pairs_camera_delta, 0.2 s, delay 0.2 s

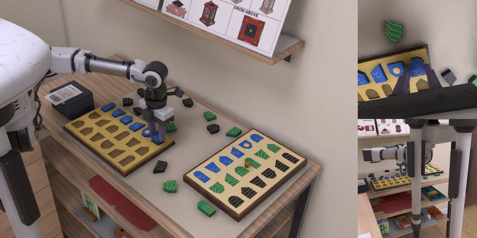R -70 50 1354, 0 80 60, 72 42 -56, 35. Base. Camera 1722, 1 -79 -61

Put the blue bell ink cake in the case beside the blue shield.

position x=+0 y=+9 z=+7 grip=-6 | base forward=+0 left=+0 turn_left=+0.0
